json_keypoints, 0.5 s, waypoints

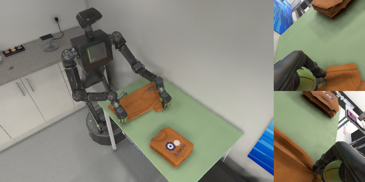R 566 -82 816, 1 0 -100, 100 0 1, 0, tips 13 41 124, 21 50 126, 3 50 125, -13 47 122, -28 49 109. L 651 255 816, 0 0 -100, -100 0 0, 0, tips 16 -39 125, 22 -52 126, 8 -51 126, -12 -47 122, -27 -49 109. Base. Camera 1399 -516 1986, -61 41 -68, 60 80 -4
{"right": {"points": [565.5, -82.7, 936.1, 556.3, -82.5, 816.0, 576.3, -82.4, 816.1], "thumb": [13.5, 41.3, 124.4], "index": [21.1, 50.0, 125.6], "middle": [3.2, 50.0, 125.0], "ring": [-12.5, 46.6, 121.8], "little": [-27.9, 48.9, 109.2]}, "left": {"points": [650.3, 255.2, 936.1, 640.6, 254.6, 816.1, 660.6, 254.7, 816.1], "thumb": [15.7, -39.3, 125.1], "index": [21.6, -52.2, 126.1], "middle": [8.1, -50.5, 125.5], "ring": [-12.4, -47.1, 121.5], "little": [-27.4, -48.8, 109.4]}, "base": [0.0, 0.0, 0.000]}

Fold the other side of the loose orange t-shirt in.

{"right": {"points": [564.9, -84.1, 934.1, 555.1, -84.0, 814.1, 575.1, -84.0, 814.1], "thumb": [20.9, 83.0, 99.1], "index": [18.4, 25.1, 112.6], "middle": [5.0, 37.9, 119.0], "ring": [-12.5, 46.5, 121.8], "little": [-27.8, 48.8, 109.2]}, "left": {"points": [648.5, 254.7, 936.1, 637.8, 254.2, 816.1, 657.8, 254.3, 816.0], "thumb": [21.7, -83.8, 98.4], "index": [18.6, -26.7, 112.7], "middle": [4.7, -38.0, 118.4], "ring": [-12.4, -46.4, 121.4], "little": [-28.0, -49.0, 109.3]}, "base": [-1.2, 0.2, 0.000]}
